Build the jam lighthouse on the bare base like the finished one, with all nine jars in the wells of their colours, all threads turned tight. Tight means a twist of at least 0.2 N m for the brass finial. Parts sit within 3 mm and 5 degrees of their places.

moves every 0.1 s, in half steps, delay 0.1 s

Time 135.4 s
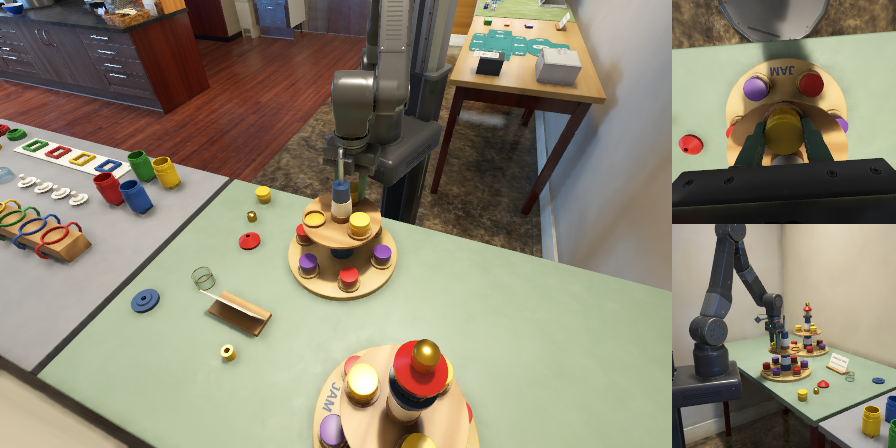C546 R508621389500600500593500463040e528483431

hold
hold
hold
R498486501
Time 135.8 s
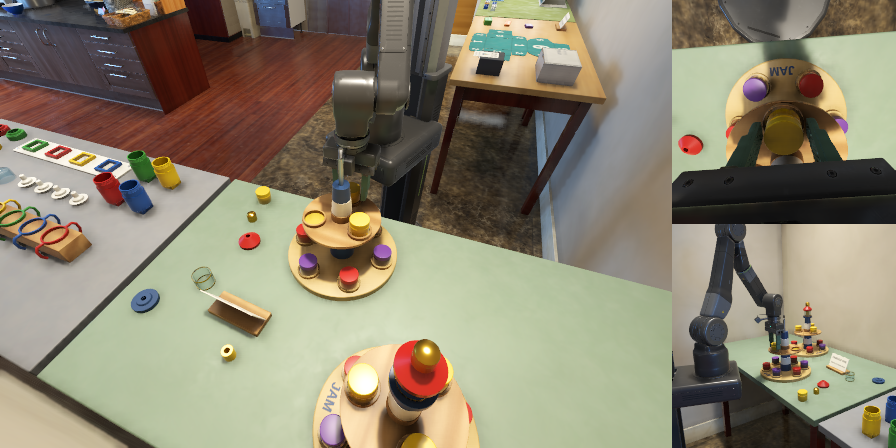C546 R508621389500600500593500463051e528483431

R498468501
R488450508
R471440519500500500505
R443458537
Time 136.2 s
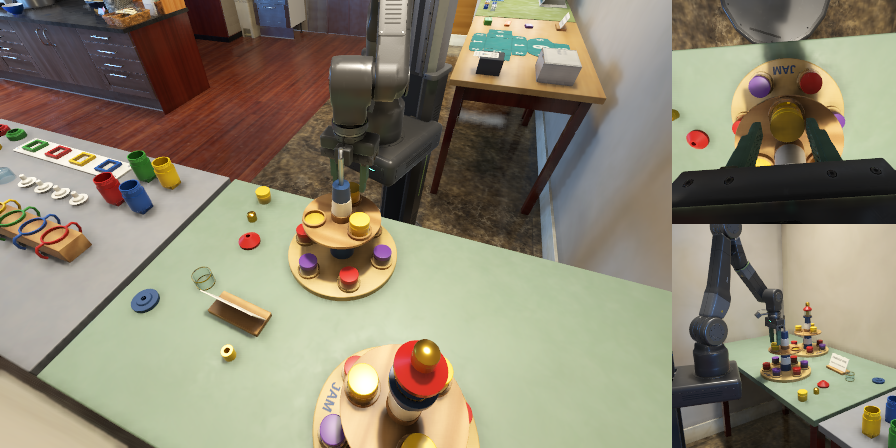C546 R504610391500600500593500463051e528479442

R413492554
R398524564505506497500
R396544565515518495500
R397554562521526492500
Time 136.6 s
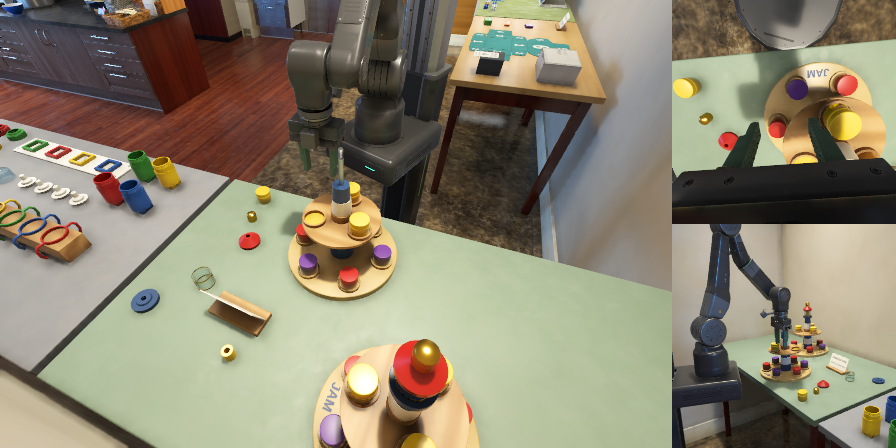C546 R485614403503600504591499458056e519480440

R400558560525532488500
R402558559526534485500
R402560559525536483500
R408560558522534485500
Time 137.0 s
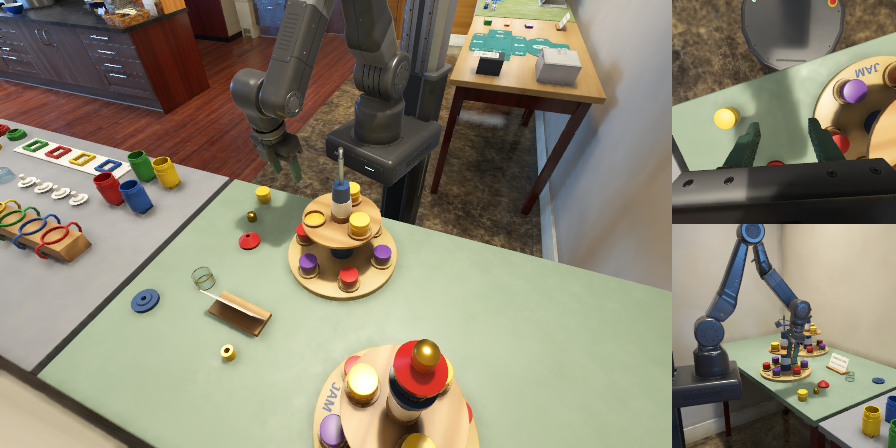C546 R464627415517597519577499437056e496491428

R414558556519530484500
R427552547515524486500
R443544537511518490500
R461536526506510495500
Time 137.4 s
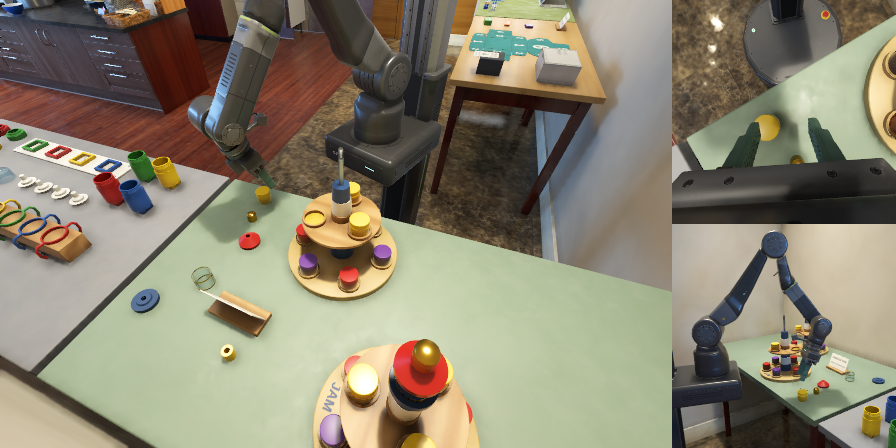C546 R448638425531591525564499423056e474504425

R475530517504506498500
R487520509
R495508504
hold
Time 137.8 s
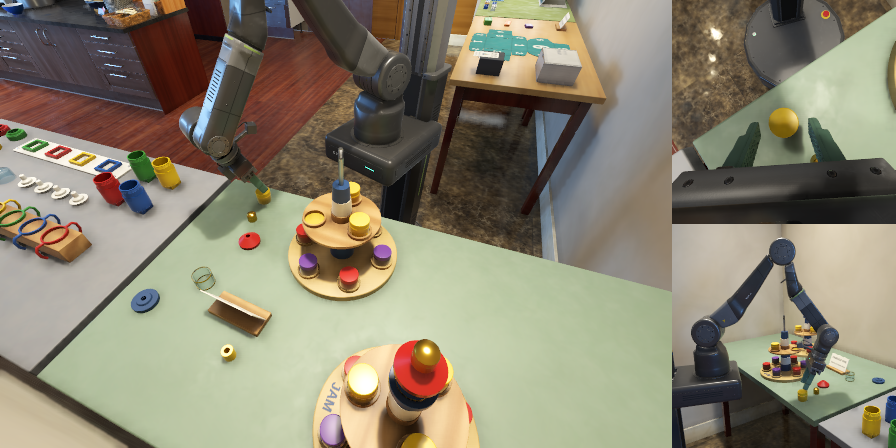C546 R444642427533591526562500422056e469508424

hold
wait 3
R504498500
hold
hold
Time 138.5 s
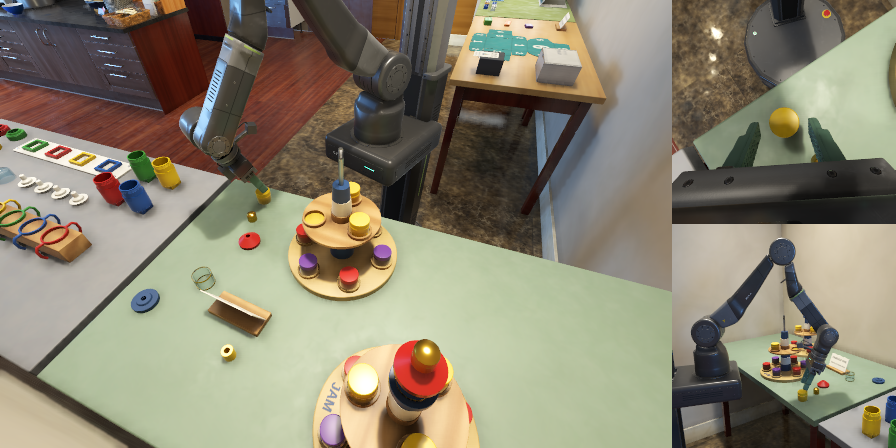C546 R445642427533591526562500422056e469508424

R500500500
hold
R504512503
R507530505
R508538507
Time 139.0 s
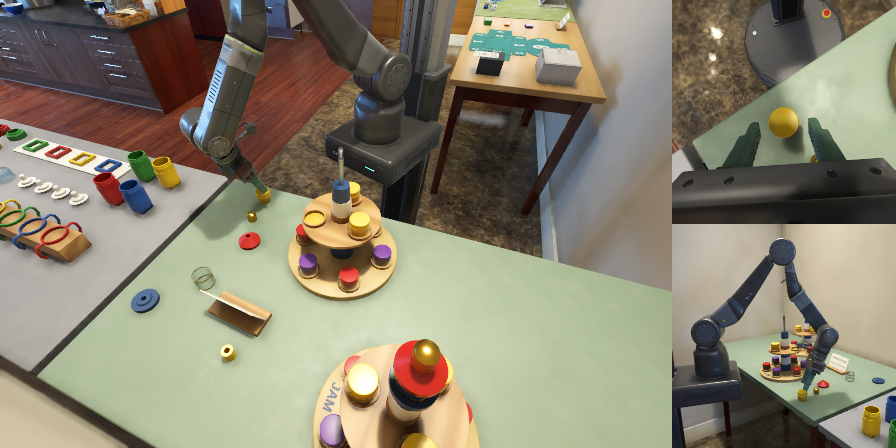C546 R445644427533591526562500422056e468510423

R508536507
R507530505
R506524504500500500473
R505514502
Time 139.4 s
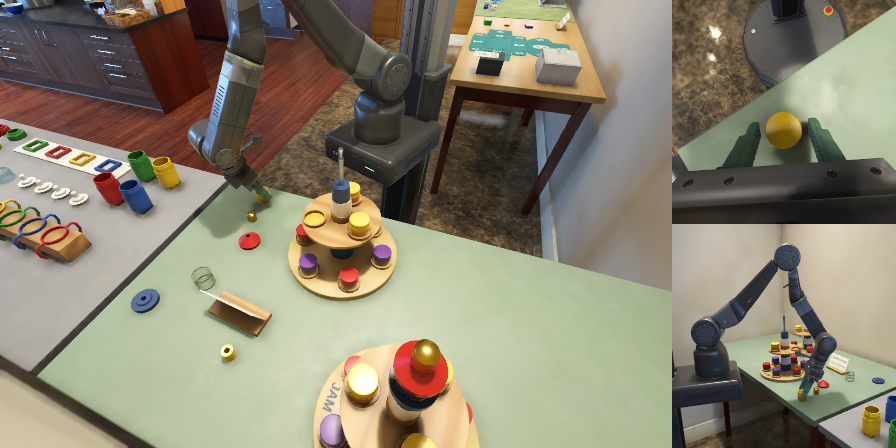C546 R446652429533591526562500422056e464515421

hold
hold
R501498502
hold
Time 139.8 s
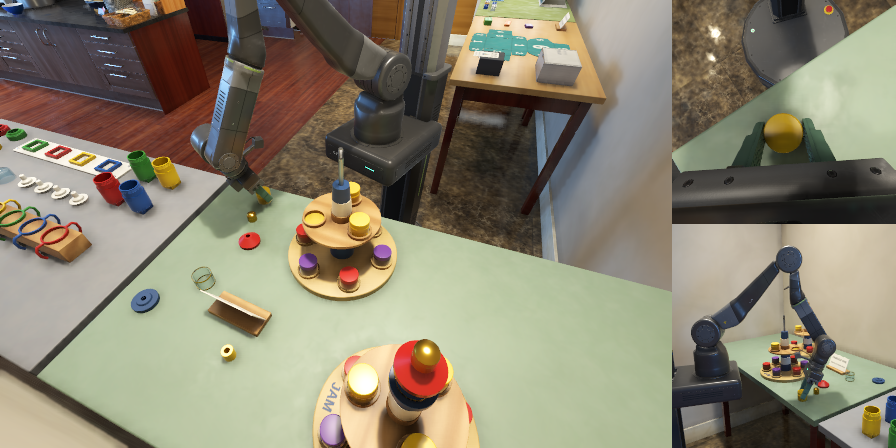C546 R446653429533591526562500422041e464515421

hold
R502488499
R502470499
R508450494
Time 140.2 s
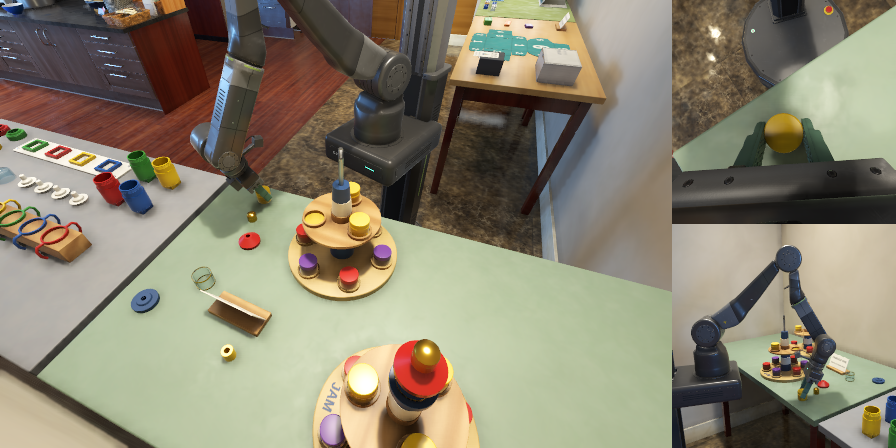C546 R446650429533591526562500422041e466513422

R516432483
R529422464
R545420442
R558426427
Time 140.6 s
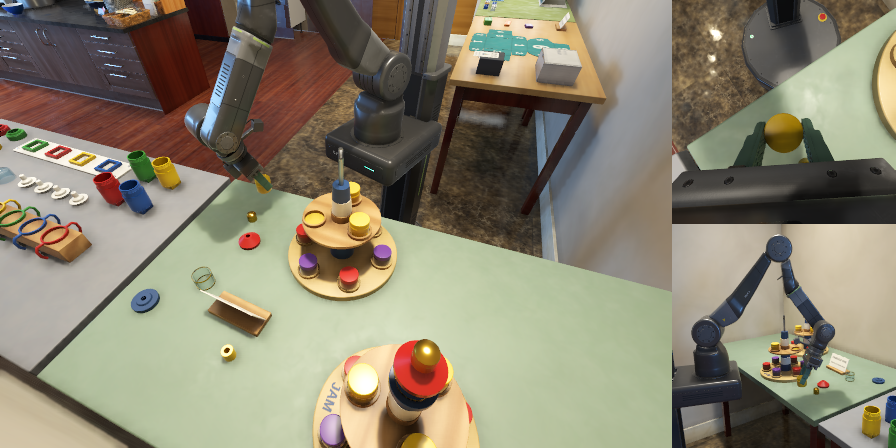C546 R452635421533591526562500422041e478502423

R565434419
R568440415
R569444413
R568450411
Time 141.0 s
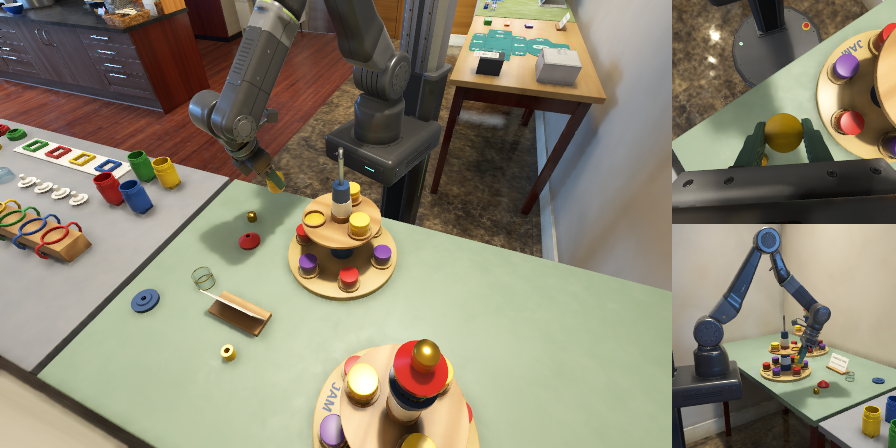C546 R466622403533591526562500422041e493495421

R569452410
R568456411
R564460417
R556470428
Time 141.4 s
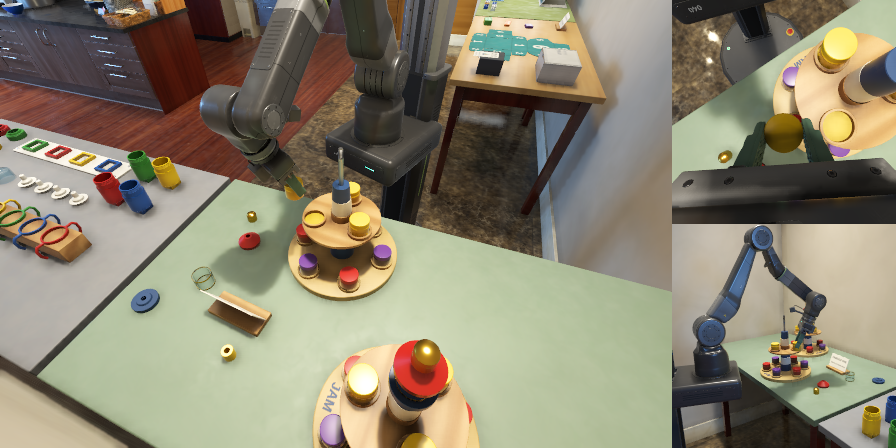C546 R480613384533591527562500422041e504493418

R545478442
R532492457
R522504472
R513508485
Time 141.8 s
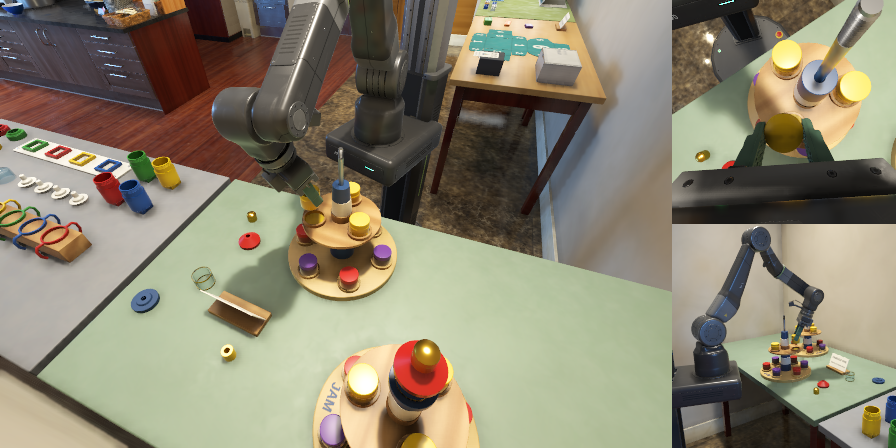C546 R488611374533591526562500422041e509494414

hold
hold
hold
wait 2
R500498504
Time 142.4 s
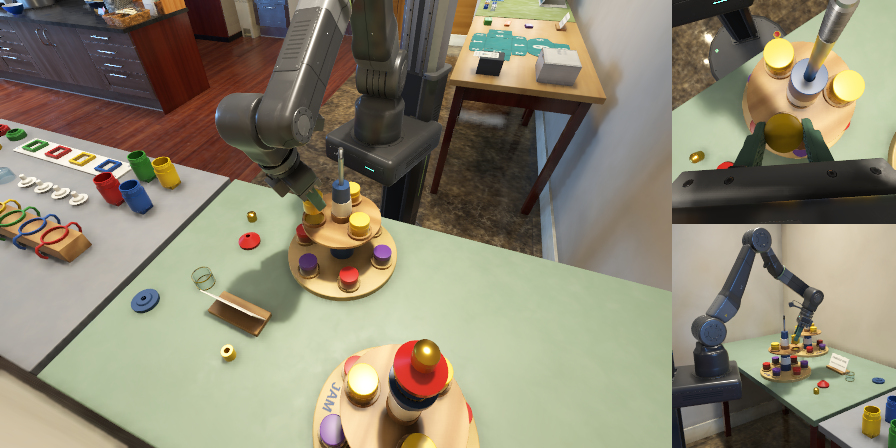C546 R489611373533591526562500422041e509494414

hold
hold
R499502503
R499516503
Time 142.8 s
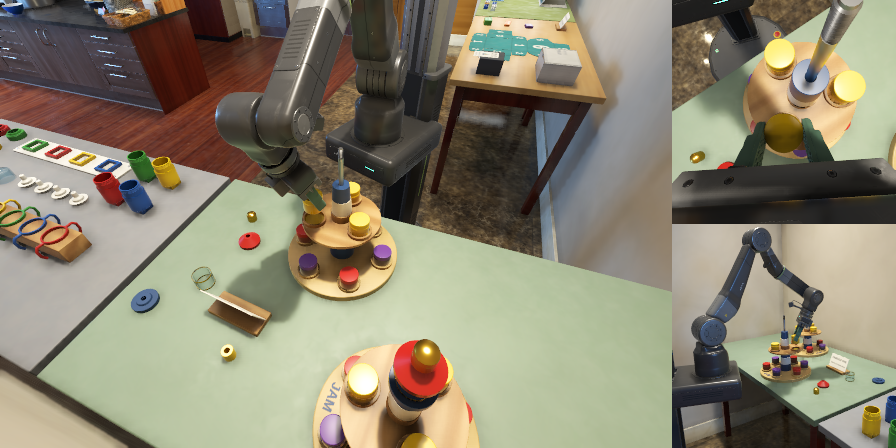C546 R488611374533591526562500422041e509494414

R499530503
R501532502
R502528504
R501520502
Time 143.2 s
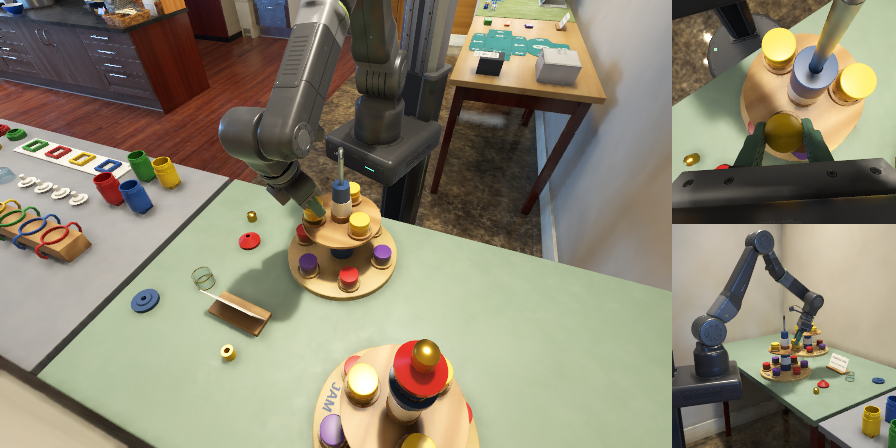C546 R488619374533591526562500422041e507497410

R501514502
hold
R501502502
hold
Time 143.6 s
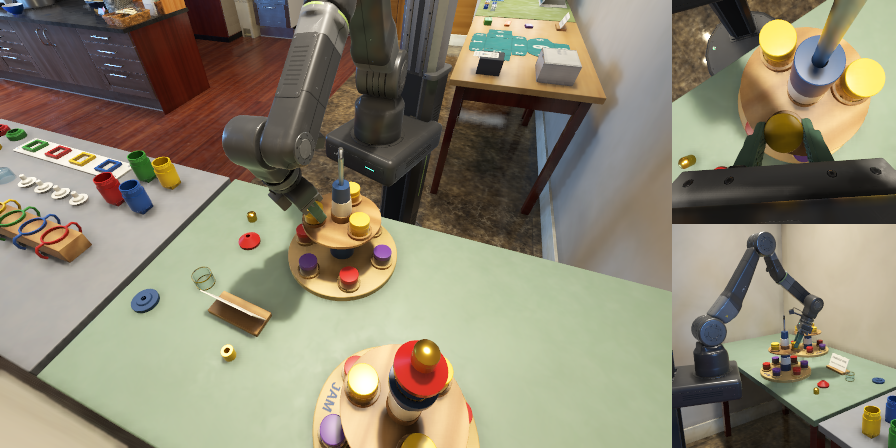C546 R488620374533591526562500422041e507498409

hold
R499500503500500500511
hold
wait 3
R501498502
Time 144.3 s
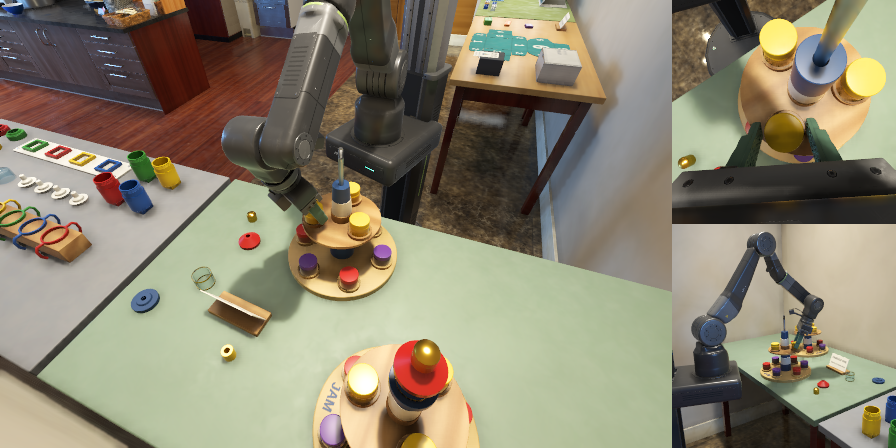C546 R488620374533591526562500422052e506498409

R500488500
R497472499
R481464494
R458466487
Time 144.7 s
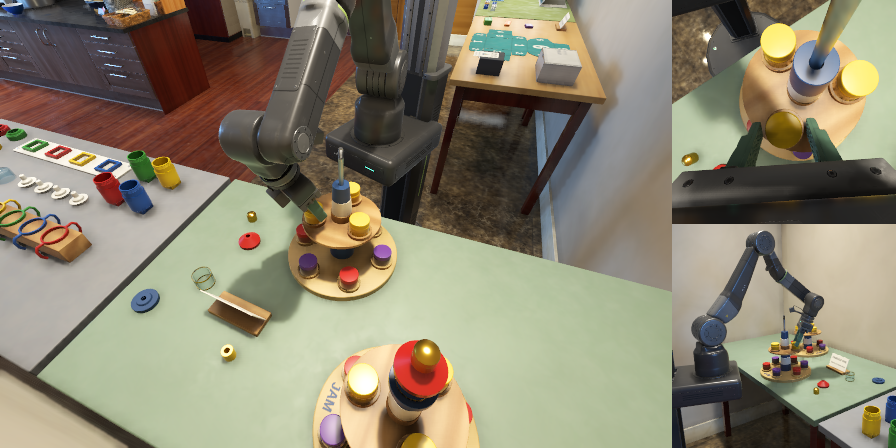C546 R487616373533591526562500422052e507497411

R429480479500500500521
R404500473
R389514470499500503500
R385522470495498504500
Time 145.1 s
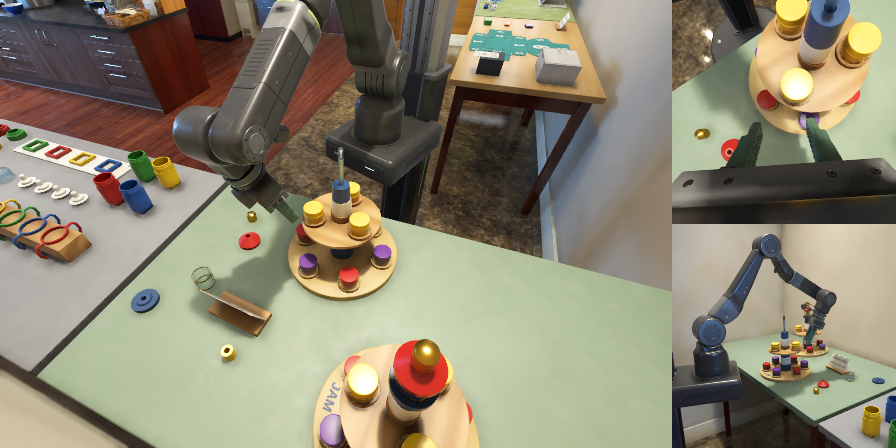C546 R468615367533591526562500422052e497503406

R385524470491494509500
R385526470489492514500
R385526470488492517500
R384528468486492518500
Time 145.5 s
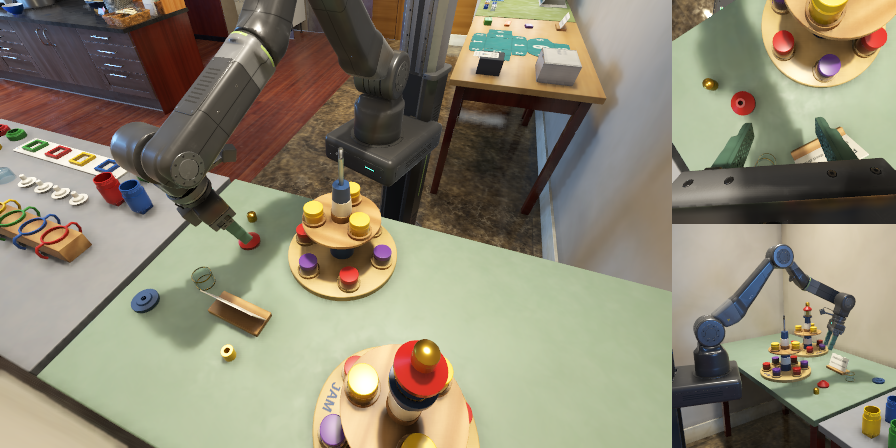C546 R443620360524595521566500425073e485514402

R383530466482492518500
R386532467482490518500
R386534467483490520500
R387536464484492517500
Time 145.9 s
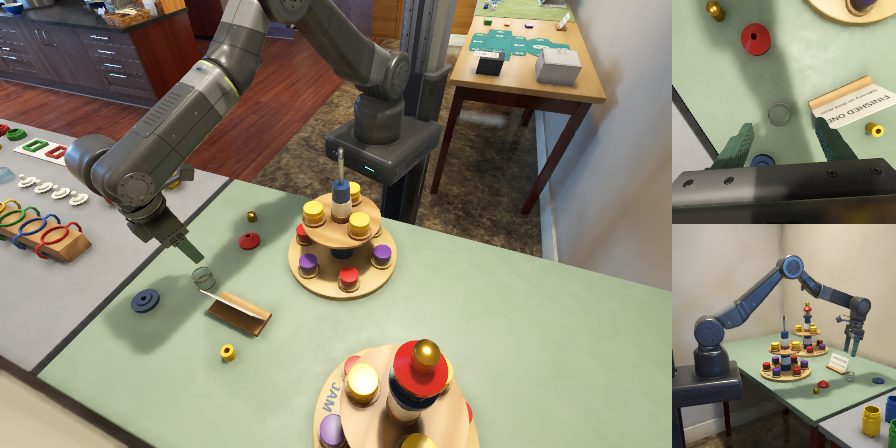C546 R418627353511599511571500429073e474526399

R391538464485492514500
R399542467486492513500
R420542473488494512500
R441540480491496509500
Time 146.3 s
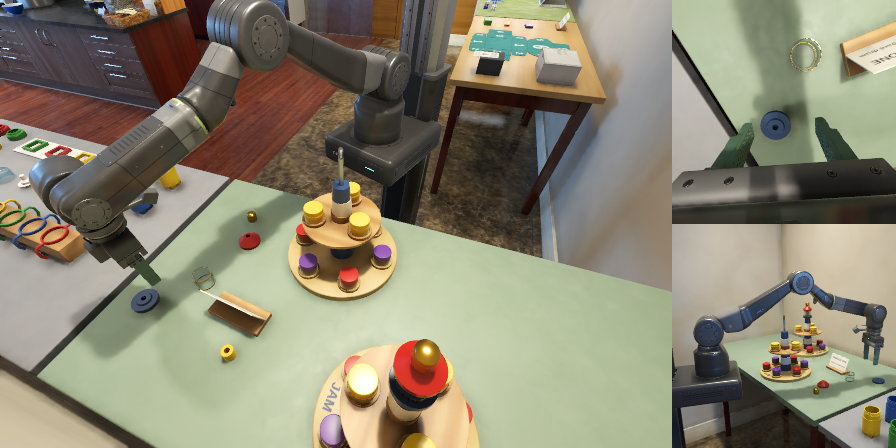C546 R397636346502600502574500433073e464543396

R462536485
R480534492
R492524497
hold
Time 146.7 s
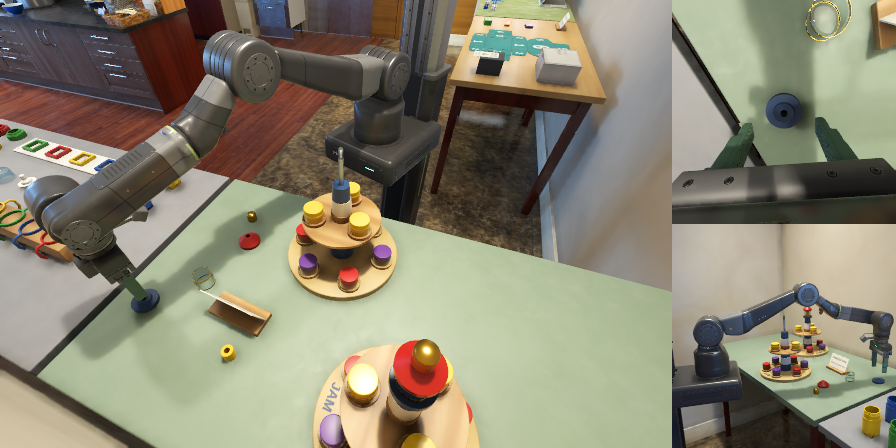C546 R391643344501600500575500434073e461552395

hold
R503498501
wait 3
R504498500
hold
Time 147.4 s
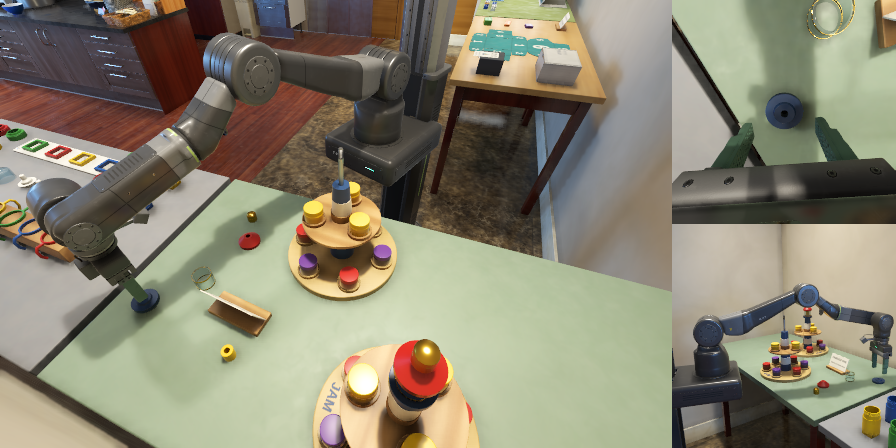C546 R391644344500600500575500434073e461552395

hold
hold
R501522502
R500546500
R500554500
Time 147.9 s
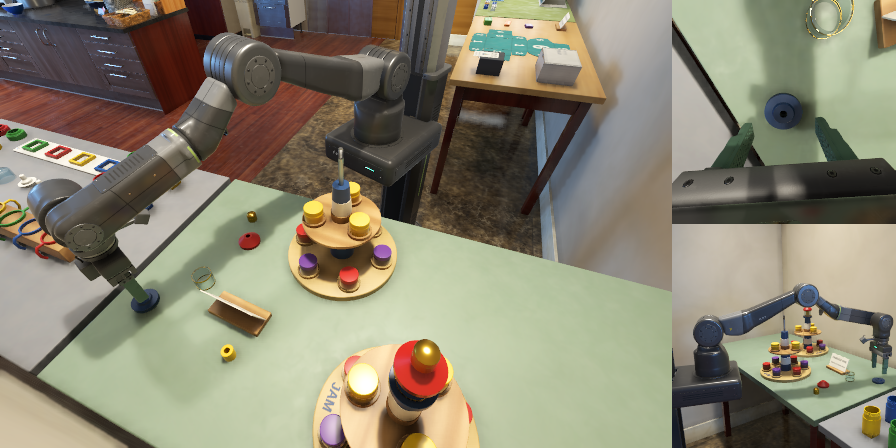C546 R391647344500600500575500434073e460555394

R500544500
R504534503
R503524501498500501473
R501512502
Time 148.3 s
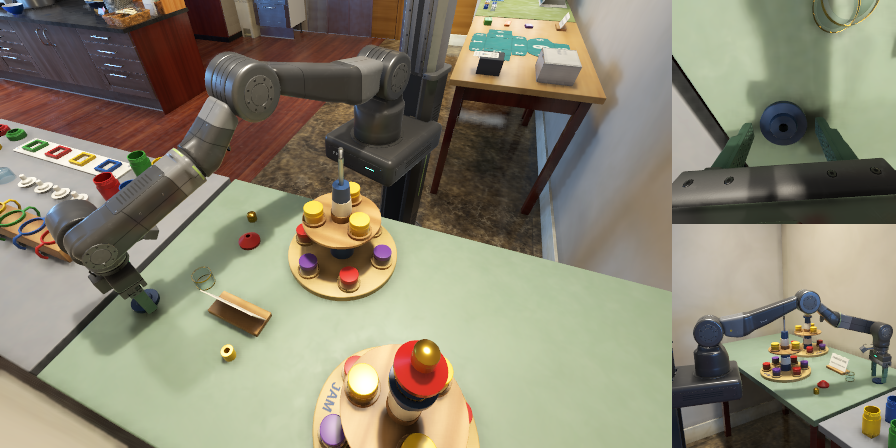C546 R391656343500600500575500434073e460560393

hold
R501498502
R503494501
R503480501
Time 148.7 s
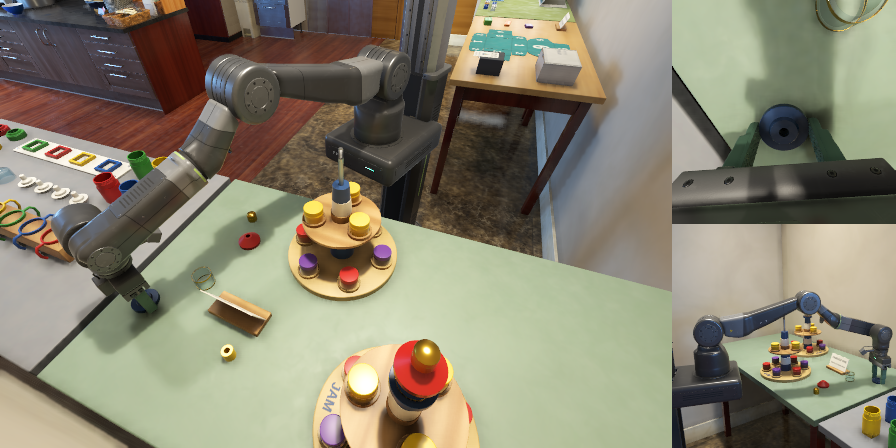C546 R391657344500600500575500434056e460560393

R503460501
R513438505
R529424508
R553414512
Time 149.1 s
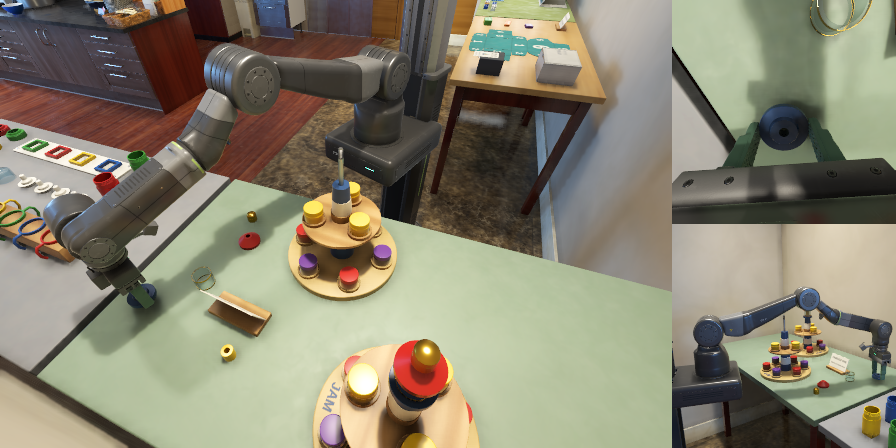C546 R394646344500600499575500434056e462549395

R576412518
R593416521
R601426524502500499500
R604434525
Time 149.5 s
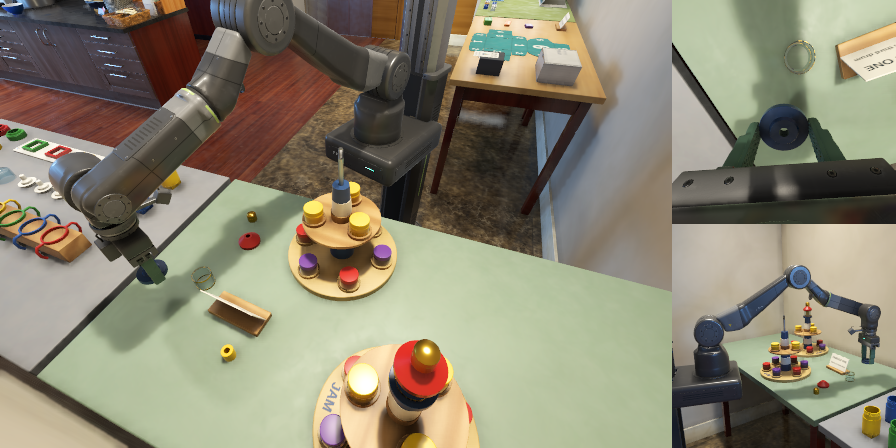C546 R409630348500600499575500434056e475524400

R606438526
R606438526
R606436526
R604434527
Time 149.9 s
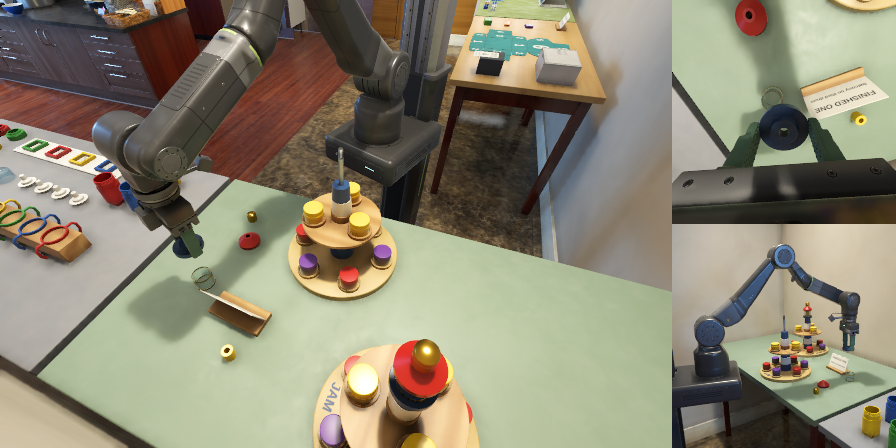C546 R434615354500600500575500434056e490505408

R603432528
R600430527
R598428527
R598426527
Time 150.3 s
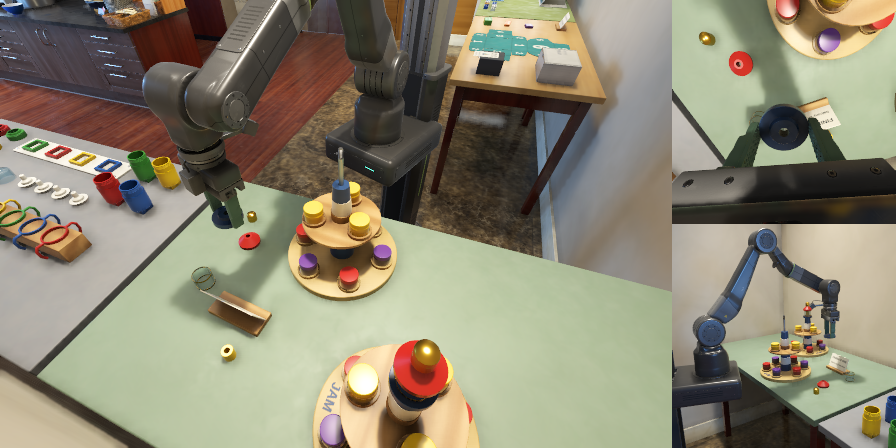C546 R453602359500600500575500434056e506491420

R598426527
R600428527
R600432527
R599436525
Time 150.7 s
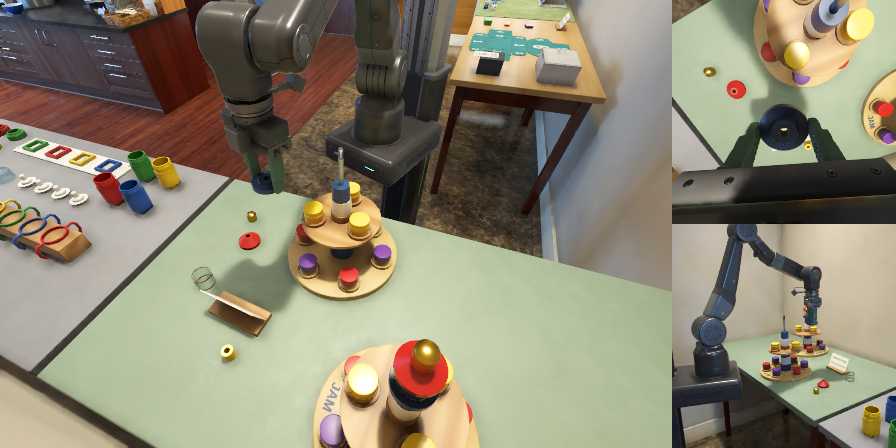C546 R475587364500600500575500434056e519482435

R592442524
R576452518
R561462515
R546474511
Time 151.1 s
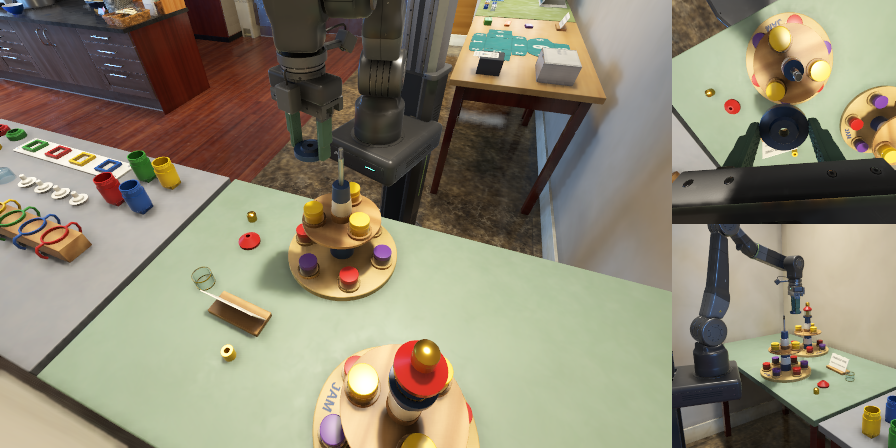C546 R494575369500600500575500434056e527478447

R533480508
R518490505
R505496502
hold
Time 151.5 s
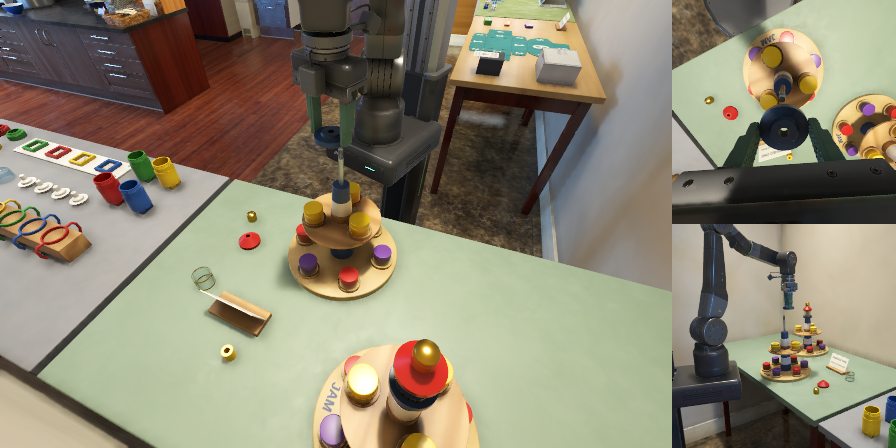C546 R499573370500600500575500434056e528477450

hold
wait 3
R498500501
hold
hold
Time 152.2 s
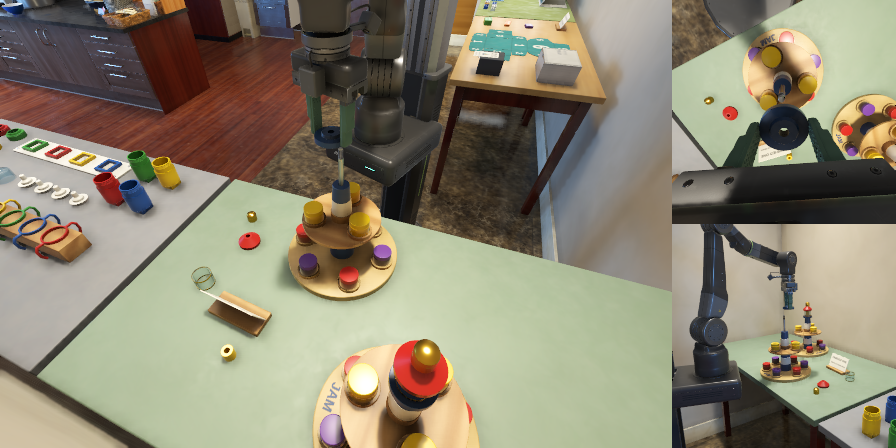C546 R498573370500600500575500434056e528477450

R499498503
hold
R504502509
R513510518
R519516524
R518522522
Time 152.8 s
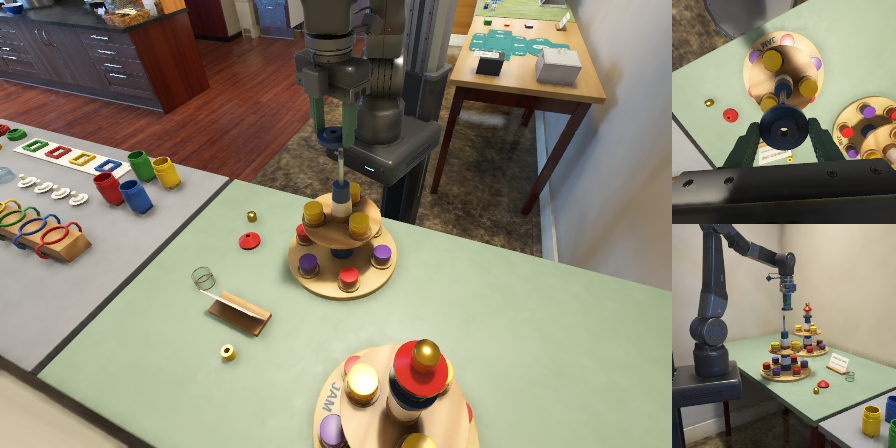C546 R501575373500600500575500434056e529477452

R512524516
R506522508
R502518504
R501516502
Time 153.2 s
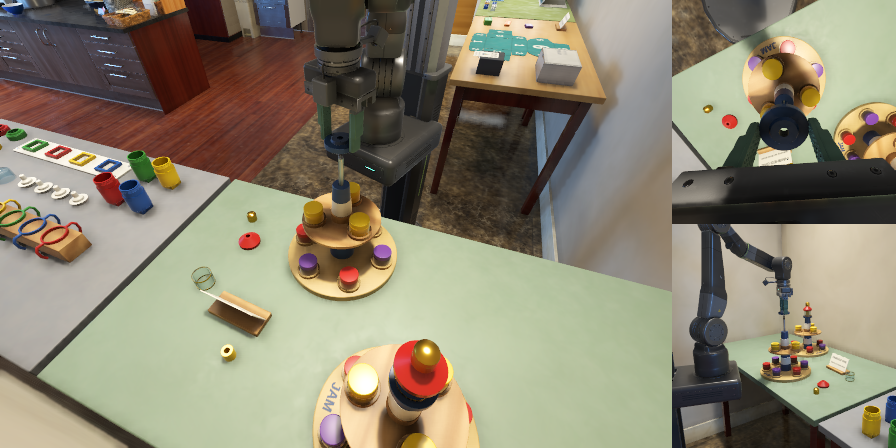C546 R502580375500600500575500434056e529477452

R500510500
R500504500
R499500503
hold
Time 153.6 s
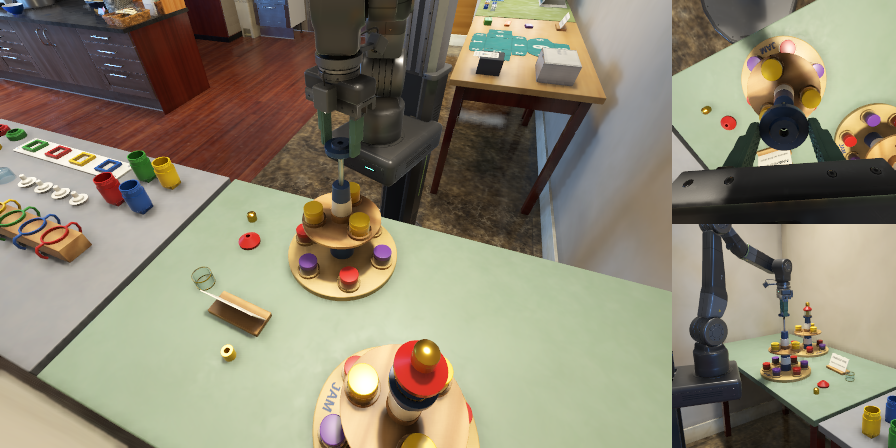C546 R502581375500600500575500434056e529477451

hold
R500526500
R500552500
R500564500
R499560503
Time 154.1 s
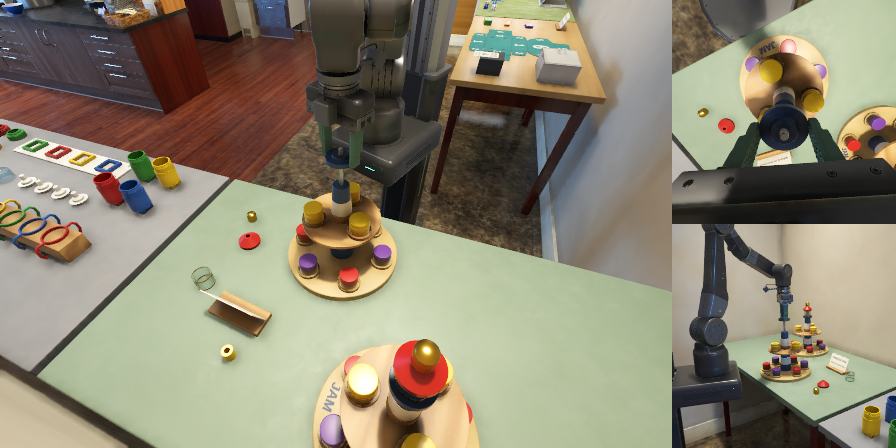C546 R502590375500600500575500434056e528478446

R499552503
R501540502
R501528502
R499520503
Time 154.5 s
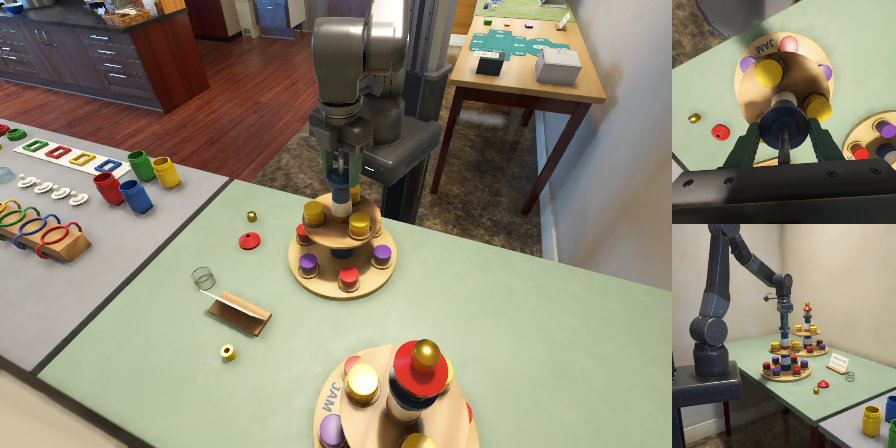C546 R502599375500600500575500434056e528480440

R499510503
hold
R501500502
hold
R500500500500500500511
hold
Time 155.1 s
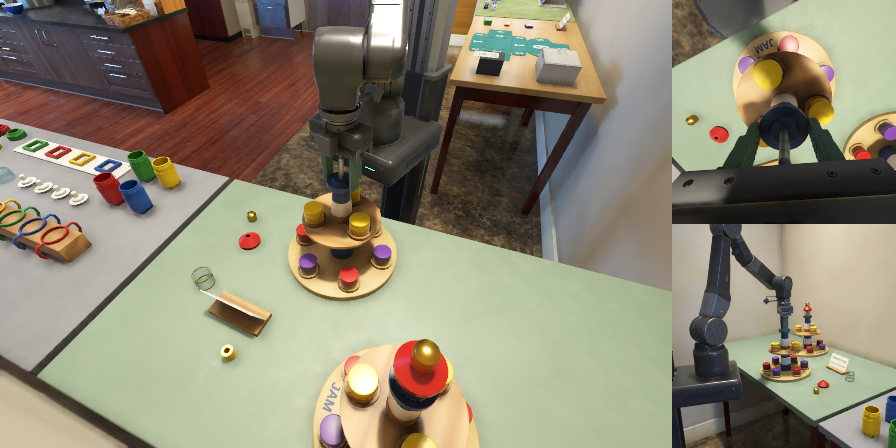C546 R502601375500600500575500434056e527480439

hold
R499498503
R499496503
R499482503
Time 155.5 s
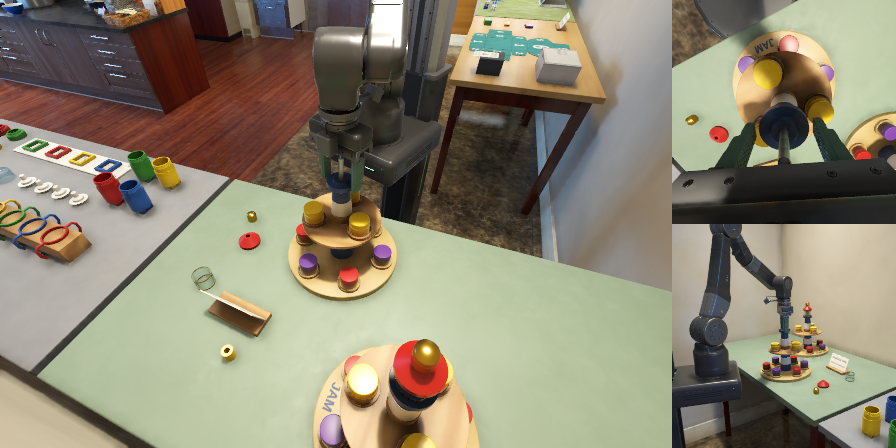C546 R502601375500600500575500434067e527480439

R501462502
R501440502
R496428497
R476442478
